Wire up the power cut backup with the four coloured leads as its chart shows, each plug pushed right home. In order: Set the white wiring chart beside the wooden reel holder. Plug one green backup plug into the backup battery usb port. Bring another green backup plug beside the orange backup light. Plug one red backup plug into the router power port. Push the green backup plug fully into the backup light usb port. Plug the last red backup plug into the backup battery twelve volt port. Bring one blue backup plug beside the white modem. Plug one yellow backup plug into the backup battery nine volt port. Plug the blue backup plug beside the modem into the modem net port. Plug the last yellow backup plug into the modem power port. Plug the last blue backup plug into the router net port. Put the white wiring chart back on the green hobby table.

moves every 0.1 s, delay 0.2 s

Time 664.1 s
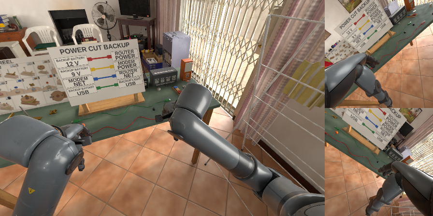C541 R512601343500600501476499597096t517487622i529606624m506607625r482607621e582610288 L440600316501600500525499403096t517513622i529394623m506393625r482393621e417619240 E485541

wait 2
L500499502501501501500
L500498506502503503500
L500497510504505505500
L500496513506506508500
L500494516507508510500
L500493520508510512500
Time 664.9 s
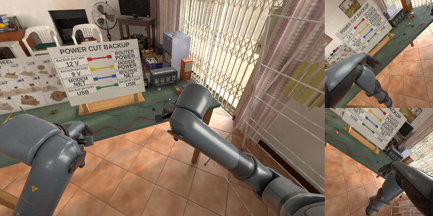C541 R512601343500600500476500597096t517487622i529606624m506607625r482607621e582610288 L440599320493600505518507402096t517513622i529394623m506393625r482393621e415618241 E485541

L500491523510512515500
L501490525511514517500e485490503
L501489527512515520500e484488503
L502487528513517523500e481485503
L503486529513519526500
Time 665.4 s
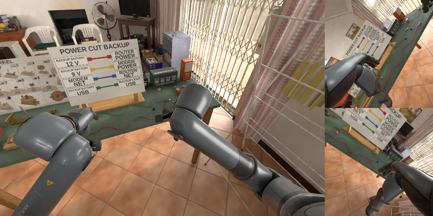C541 R512601343500600500476500597096t517487622i529606624m506607625r482607621e582610288 L440594334469591528490526404096t517513622i529394623m506393625r482393621e406612244 E485541

L505485529513520529500
L506485528514521533500
L508486527514523536500
L510488525513524538500
L511491522513525540500e475468498
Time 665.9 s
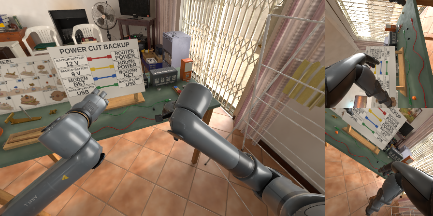C541 R512601343500600500476500597096t517487622i529606624m506607625r482607621e582610288 L442585350444553564440528425096t517513622i529394623m506393625r482393621e394600246 E485541

L511496518512526543500e475464496
L510502514511526546500e477463494
L508508509510527547500e480463493
L505515504509528548500e481462491
L502516499509529548500e483461490
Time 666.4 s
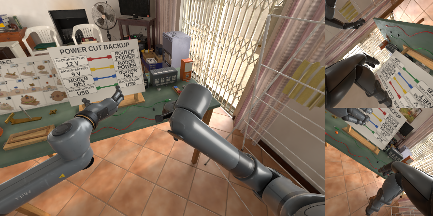C541 R512601343500600501476499597096t517487622i529606624m506607625r482607621e582610288 L448582360465493593410475464096t517513622i529394623m506393625r482393621e382583244 E485541

L504502493513530550500e486457492
L511483488519533554500
L515474484520535556500
L511477482517533554500e495451497
L502481484512529550500e498456496
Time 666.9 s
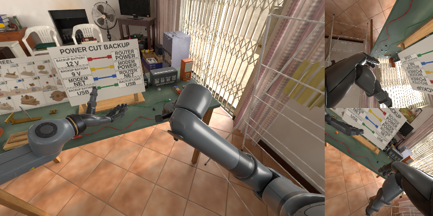C541 R512601343500600500476500597096t517487622i529606624m506607625r482607621e582610288 L455578355543467584457411487096t517513622i529394623m506393625r482393621e376559241 E485541

L490484485508525548500e501459495
L478486486504521546500e503462494
L467485486502517545500e504465491
L457482485500513544500e504470488
L450479484498509541500e504474485
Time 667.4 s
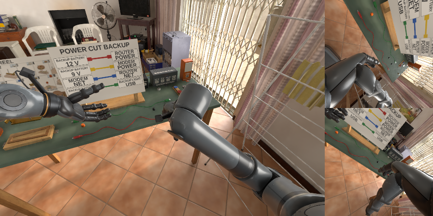C541 R512601343500600500476500597096t517487622i529606624m506607625r482607621e582610288 L449572346584517551534409475096t517513622i529394623m506393625r482393621e376538237 E485541

L444474483496505538500e504477483
L442471480495502534500e505481484
L442468477494499531500e505484483
L445465473493496528500e505486484
L449465470492494524500e504489484
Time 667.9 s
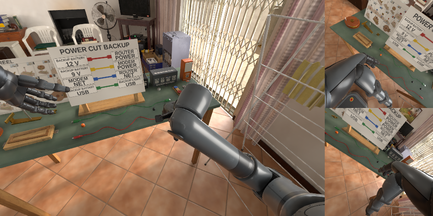C541 R512601343500600500476500597096t517487622i529606624m506607625r482607621e582610288 L418560336558570542582448474096t517513622i529394623m506393625r482393621e378526227 E485541

L453466469492493520500e503492485
L458468467492492517500e503495486
L463470467493492514500e503496487
L469473469493492511500
L475477470494492509500
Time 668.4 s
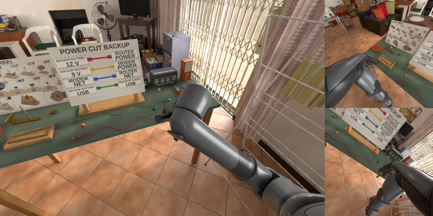C541 R512601343500600500476500597096t517487622i529606624m506607625r482607621e582610288 L392543319524590536597478491096t517513622i529394623m506393625r482393621e380523218 E485541

L480481473495493507500
L484484477495494505500
L488487482496495504500
L492491487497496503500
L496495492
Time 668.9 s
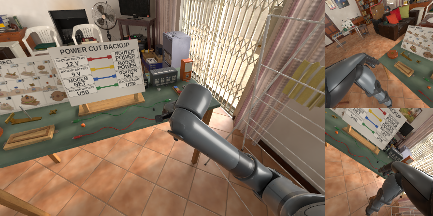C540 R512601343500600500476500597096t517487622i529606624m506607625r482607621e582610288 L381534305509595529599489504096t517513622i529394623m506393625r482393621e380523214 E485541

L498498496
hold
hold
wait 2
R498499501501499500500
R496498504503497500500
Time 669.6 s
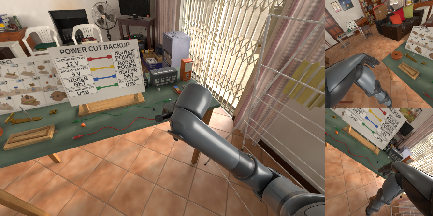C541 R512601343500600500476500597096t517487622i529606624m506607625r482607621e582610288 L379532303507596528599490506096t517513622i529394623m506393625r482393621e380523213 E485541

R493498506505496500500
R490497508507494500500
R487496511509492500500
R484495513510490500500e505493507
R482494514512489500500e506491508
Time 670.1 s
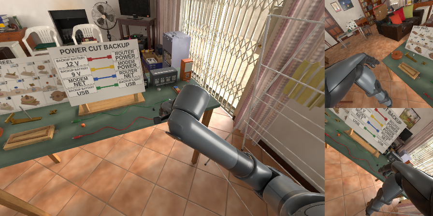C541 R508600347500600509469491595096t517487622i529606623m506607625r482607621e583609290 L379532303507596528599490506096t517513622i529394623m506393625r482393621e380523213 E485541

R480493515514487499500e507490507
R477491515516485499500e507489507
R476491515518484498500e508489507
R474491514520482497500e508488508
R473491512522480496500e509486508
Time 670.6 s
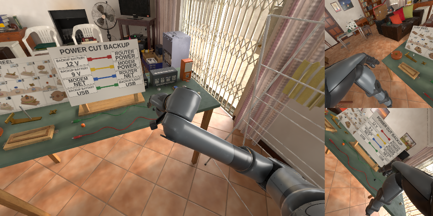C541 R497596356498594534447471579096t517487622i529606623m506607625r482607621e586603294 L379532303507596528599490506096t517513622i529394623m506393625r482393621e380523213 E485541

R472490510523478495500e510485508
R472491507524477494500e510483508
R472493504525475493500e510482507
R473496499526474493500e511482506
R475499495527473492500e512481506
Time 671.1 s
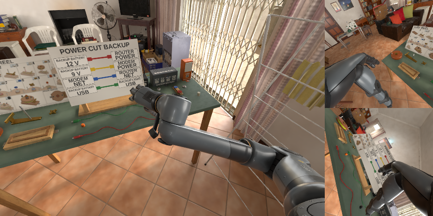C541 R482590363488574567419454536096t517487622i529606623m506607625r482607621e590594299 L379532303507596528599490506096t517513622i529394623m506393625r482393621e380523213 E485541

R478503491527472490500e510479507
R482504487528471489500e511477506
R487498481532469489500e512472506
R491486473539466486500
R497478466546464483500
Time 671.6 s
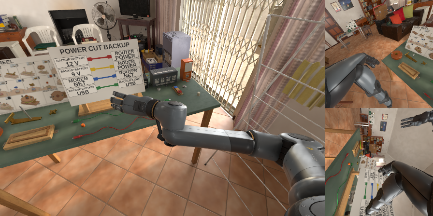C541 R469589359460539583409471469096t517487622i529606623m506607625r482607621e596582303 L379532303507596528599490506096t517513622i529394623m506393625r482393621e381523213 E485541

R505482461549462480500e516450503
R515497461547463476500e515452498
R528512466545464472500e515452493
R540522476540466469500e516453488
R552527486535469466500e514457484 Le501499500
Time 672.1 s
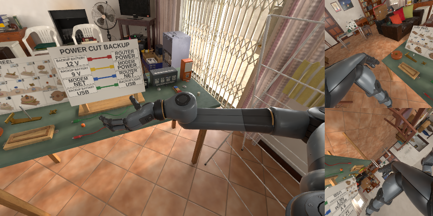C541 R470583339417502555453550427096t517487622i529606623m506607625r482607621e605557303 L379533303508596528599490506096t517513622i529394623m506393625r482393621e381523213 E485541

R563528497531473464500e513460480
R571526506527477462500e512467479
R578521512523481462500e510474477
R582514517519485462500e511476475
R584506518515489463500e509480475
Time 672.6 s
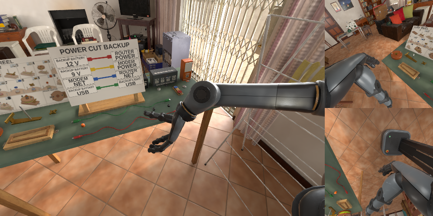C540 R502597334411541520533588467096t517487622i529606623m506607625r482607621e612538291 L379532303507596528599490506096t517513622i529394623m506393625r482393621e381523213 E485541

R583498517512493464500e508484476
R580491515509497467500
R575487511507500470500
R570484508505502472500
R562483504504503475500
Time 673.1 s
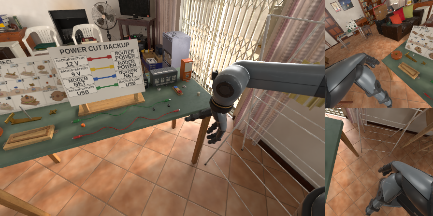C541 R548599342449583522584554491096t517487622i529606623m506607625r482607621e617530276 L379532303508596528599490506096t517513622i529394623m506393625r482393621e381523213 E485541

R552483501503504479500
R544484498502505483500
R536486497501505486500e504502489
R528489497501504489500
R519491498501503492500
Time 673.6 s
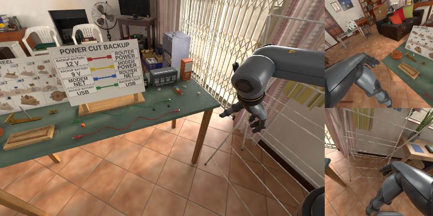C541 R579590342485595528597519487096t517487622i529606623m506607625r482607621e620529267 L379532303507596528599490506096t517513622i529394623m506393625r482393621e381523213 E485541

R512496498
R504498499
R500499500500500499500
hold
R500500500
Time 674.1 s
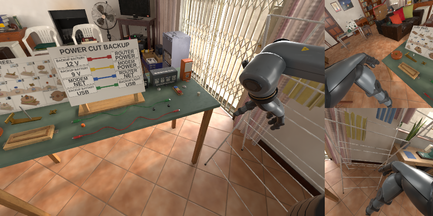C541 R587587341495596529598510483096t517487622i529606623m506607625r482607621e620529265 L379532303507596528599490506096t517513622i529394623m506393625r482393621e381523213 E485541

R500499500
R497489502
R494475506
R491464509500497500500
R490458510500493500500
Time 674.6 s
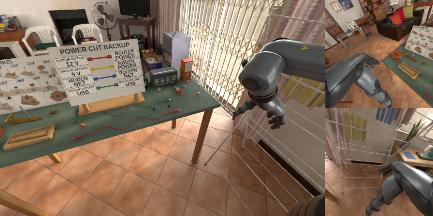C541 R586584342496596529598510483096t517487622i529606623m506607625r482607621e620529266 L379532303507596528599491506096t517513622i529394623m506393625r482393621e380523213 E485541

R490456510500488500500
R490456509500484500500
R490456510500482500500
R490457510500482500500
R489456511500482500500
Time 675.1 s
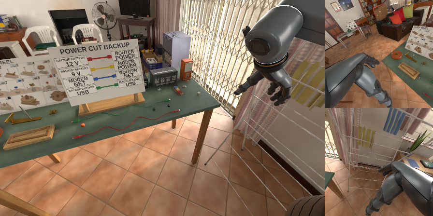C541 R580561347490596527599510503096t517487622i529606623m506607625r482607621e619527269 L379532303507596528599491506096t517513622i529394623m506393625r482393621e381523213 E485541

R489456511501482500500
R490457511501482500500
R491459510500483500500
R494472506500489500500
R497489502501496500500
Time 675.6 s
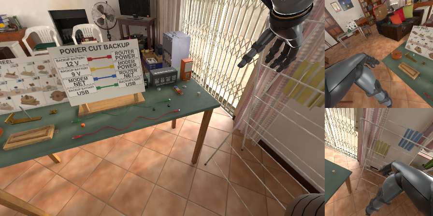C541 R574537352481596522593510536096t517487622i529606623m506607625r482607621e616524274 L379532303507596528599491506096t517513622i529394623m506393625r482393621e381523213 E485541

hold
hold
R501500500500500500500
hold
R500499500 L500498500
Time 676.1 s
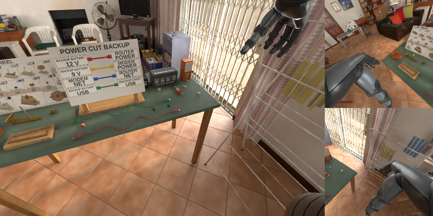C541 R573532353480596521590509542096t517487622i529606623m506607625r482607621e616523275 L379532303507596528599490506096t517513622i529394623m506393625r482393621e381523213 E485541

R500493500e500491498 L500492500e500492501
R500484500e500482498 L500484500e500484500
R500478499e500479499 L500479500e500479500
R500479499e500480501 L500478499e500479501
R500482500e501480500 L500481500e500480500
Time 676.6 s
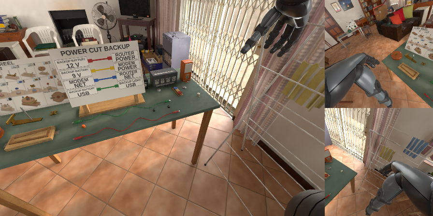C541 R573532353480596521590509542096t517487622i529606623m506607625r482607621e615522274 L379532303507596528599490506096t517513622i529394623m506393625r482393621e381521213 E485541

R500489501e501487499 L500490500e500487499
hold
hold
hold
hold
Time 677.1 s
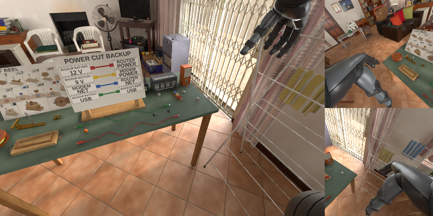C541 R573532353480596521590509542096t517487622i529606623m506607625r482607621e616523274 L379532303507596528599490506096t517513622i529394623m506393625r482393621e381523213 E485541

hold
B502500496
B509500485
L500500501 B519499469
R501502503 L501501505 B528499453
R502503505 B536498442
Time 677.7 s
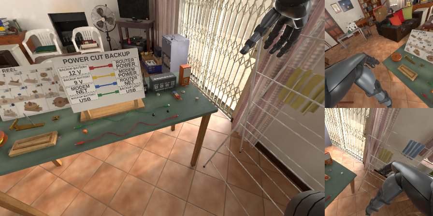C540 R573532353480596522590509543096t517487622i529606623m506607625r482607621e616523275 L379532303508595529599490506096t517513622i529394623m506393625r482393621e380523218 E485541

L502501506 B541498435
R502501502 B544497430
B544497430
L501499499 B542497433
B538498442
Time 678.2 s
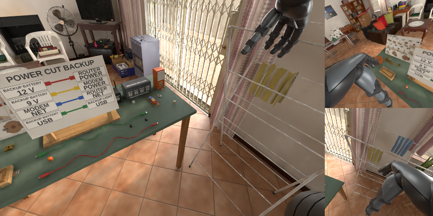C541 R574532353480596521590509542096t517487622i529606623m506607625r482607621e617523273 L380532303508596528599490506096t517513622i529394623m506393625r482393621e380523219 E485541

B531498452
B522499465
R499498497 L500498495 B513499480
L499498494 B505500497
L498499494 B504500509
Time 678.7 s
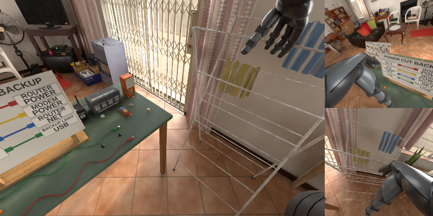C541 R574533353480596521590510542096t517487622i529606623m506607625r482607621e616523273 L380533303507596528599491506096t517513622i529394623m506393625r482393621e380522213 E485541

L498500496 B508500518
B513500527
R497502505 B518500536
L499501503 B523501545
L499500500500499500500 B527501553
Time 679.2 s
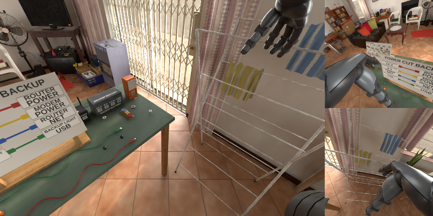C540 R573532353480596521590509542096t517487622i529606623m506607625r482607621e614523278 L379532303507596528599491506096t517513622i529394623m506393625r482393621e380523213 E485541

R498499500 B530501560
R498499500 L498501499 B533502565
B536502574
B538503577
B541503580
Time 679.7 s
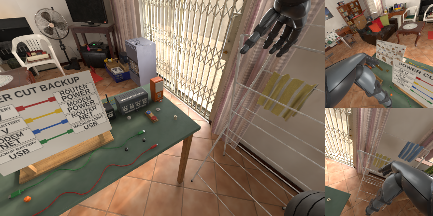C540 R573532353480596521590510543096t517487622i529606623m506607625r482607621e613523280 L379532303507596529599491507096t517513622i529394623m506393625r482393621e380523212 E485541

L499500499 B542503582
B543504583
B543504584
B542504582
B541504578
